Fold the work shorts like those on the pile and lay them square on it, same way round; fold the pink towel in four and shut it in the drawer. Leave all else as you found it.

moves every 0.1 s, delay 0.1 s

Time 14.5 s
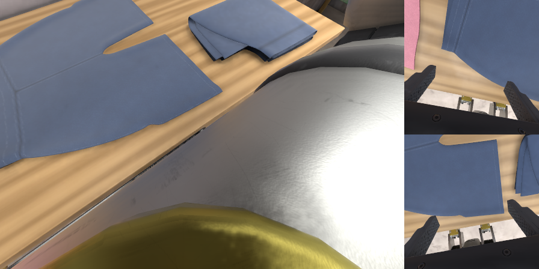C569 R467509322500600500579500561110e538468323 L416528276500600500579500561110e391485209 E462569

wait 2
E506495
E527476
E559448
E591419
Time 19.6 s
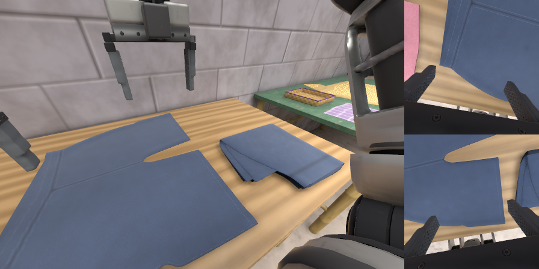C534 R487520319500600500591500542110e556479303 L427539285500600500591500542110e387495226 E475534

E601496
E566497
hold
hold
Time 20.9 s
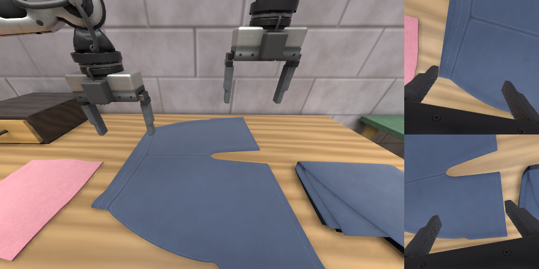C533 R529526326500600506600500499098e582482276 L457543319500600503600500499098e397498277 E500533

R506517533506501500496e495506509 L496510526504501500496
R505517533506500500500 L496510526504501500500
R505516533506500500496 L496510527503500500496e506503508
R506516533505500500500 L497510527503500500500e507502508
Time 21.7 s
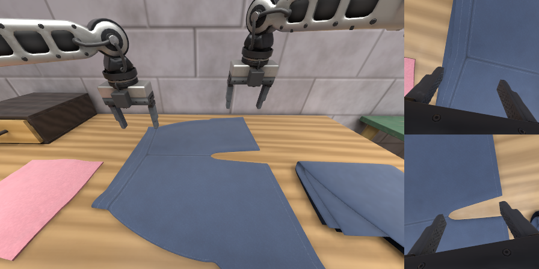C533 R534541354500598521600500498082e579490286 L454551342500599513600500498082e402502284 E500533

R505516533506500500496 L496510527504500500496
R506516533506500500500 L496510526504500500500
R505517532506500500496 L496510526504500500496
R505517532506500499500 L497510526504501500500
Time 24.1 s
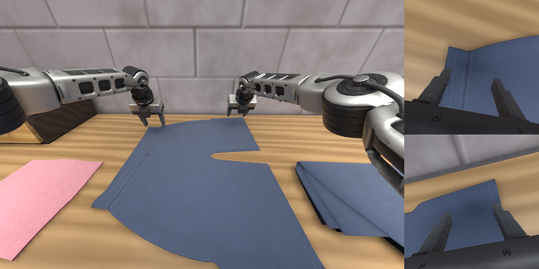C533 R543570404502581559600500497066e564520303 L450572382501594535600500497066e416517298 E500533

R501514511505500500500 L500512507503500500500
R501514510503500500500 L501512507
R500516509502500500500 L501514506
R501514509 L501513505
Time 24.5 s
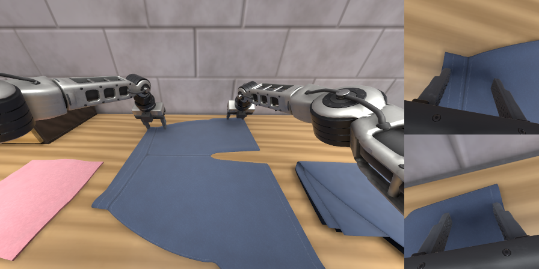C533 R544576408502577564600500497066e562525304 L450578385501593537600500497066e417520300 E500533

R500509505 L500508502
R500503502
hold
R500501500
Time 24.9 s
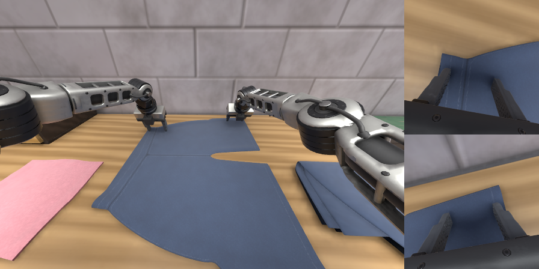C533 R544579410502576564600500497066e558530305 L450580386501593538600500497066e418522301 E500533

hold
hold
R500503500 L500502501
R500504500 L500504501
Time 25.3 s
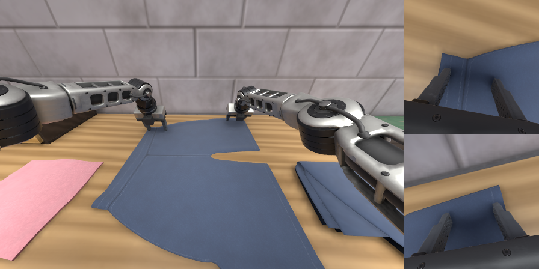C533 R544580410502576564600500497066e558530305 L450580386501593538600500497066e418522300 E500533

hold
R500504500 L500503500
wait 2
R499504500499500500493 L501503500500500500493
R497504500499500500490 L503503500500500500490
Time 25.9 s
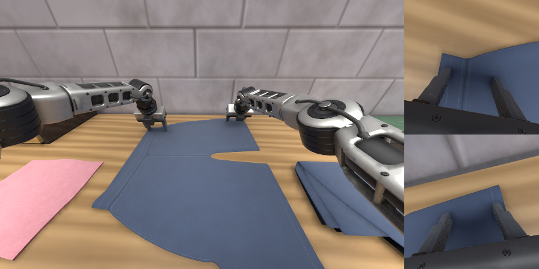C533 R544580411502576565600500497066e558530305 L450581386501593538600500497066e418522301 E500533

R496504500499500500493 L504503500499500499490
R496504500499500500490 L504503500499500499490
R496504500 L504503500
R496504499500500500493 L505503500500500500493
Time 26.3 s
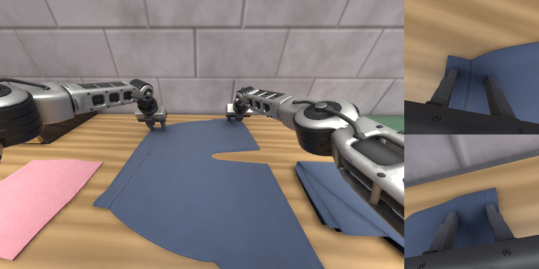C533 R543580411502576565600500497046e557531305 L451581386501593538600500498046e419522301 E500533

R496504499 L505503500
R496504500499500500493 L505503500499501500493
R495504500 L504503500
R495504500499500500493 L504503500500500499493
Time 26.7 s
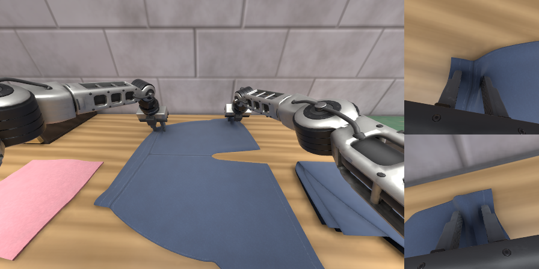C533 R542580411502576565600500497033e556531305 L452581386501593538600501497033e420522301 E500533

R496504499 L504503500
R496504500499500500494 L504503500499500500493
R496504500 L505503500
R496504500500499501493 L505503500500500500493
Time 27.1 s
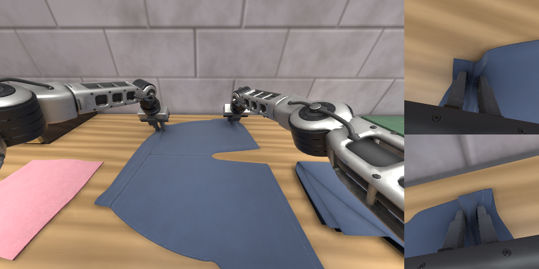C533 R540580411503576565600499497020e554532305 L454581386501593538600500497019e421522301 E500533

R496504500 L504503500
R496504500499500500495 L504503500499500500495
R495504500 L504503500
R495504499499500500495 L504503500500500499495
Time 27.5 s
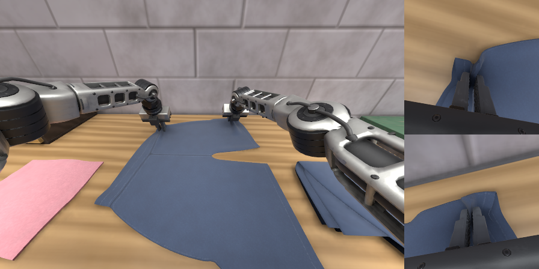C533 R539580411502576565600500497007e553532305 L455581386500593538600501497010e421522302 E500533

R496504499 L505503500500500499495
R496504500 L504503500
L504503500
hold
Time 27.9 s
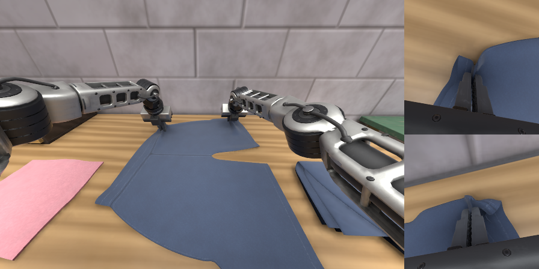C533 R537580411502576565600500497003e552533305 L456581386501593538600500498005e422522302 E500533

L501503500500500500490
hold
hold
R498490497 L501493499500501500500
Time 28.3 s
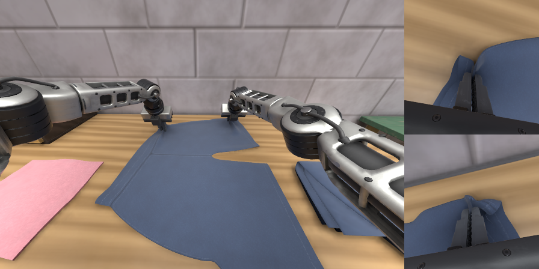C533 R537580411502576565600500497003e551533305 L457581386501592538600500498004e422522302 E500533

R498475494500500500500 L501483497501501500500
R501465492501500500500 L501477495503500500500
R501465490 L500478494
R500467489 L499480494502500500500
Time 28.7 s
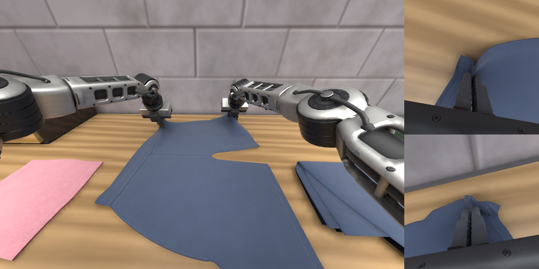C533 R537571409502576565600500497003e557524304 L457575384501592540600500497004e420519300 E500533

R499468488501500500500 L500480493502500500500
R500469486 L500481491503500500500
R500470484 L500481490503500500500
R500471483 L499483489502500500500
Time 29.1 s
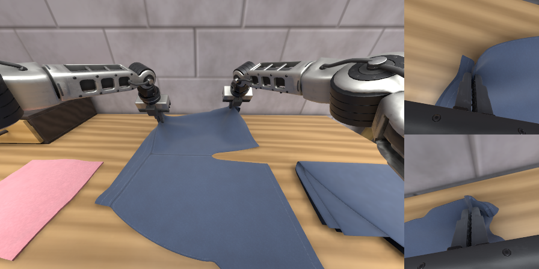C533 R537558403502575566600500497003e564512301 L457566381501590543600500497004e416514298 E500533

R500472482500500500500 L499483489502500500500e491487491
R500472482501500500500 L500483489502500500500e492487490
R500473481 L500483488502500500500
R500474480 L500485487502500500500
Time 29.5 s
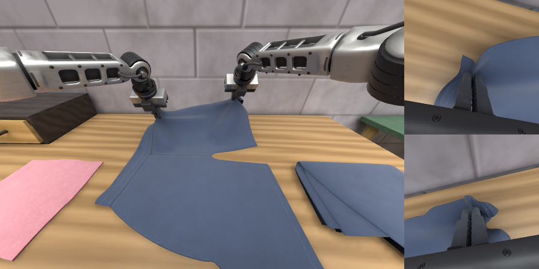C533 R536545396502575567600500497003e570502296 L457559377501589547600500497004e412508294 E500533

R499475479 L499485487503500500500
R499476477501500500500 L500485486
R500477476 L499486486502500500500
R500479475 L500487485502500500500
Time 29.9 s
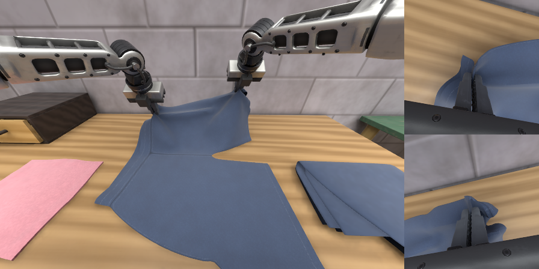C533 R536534387502574567600500497003e575494290 L457552371501587550600500497004e408505290 E500533

R499480474 L499488484503500500500
R499482473500500500500 L500488483
R500483472501500500500 L500489483502500500500
R500485471 L500491482502500500500
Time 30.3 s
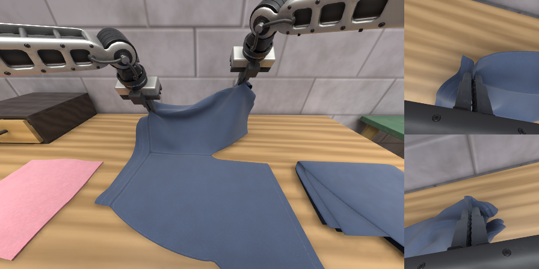C533 R536526376502573568600500497003e580487282 L456547364501585553600500497004e403502285 E500533

R500486470 L500492482503500500500
R499488470500500500500 L499493481502500500500
R499490470 L500493481502500500500
R499492469500500500500e510489480 L500494481502500500500e491494488
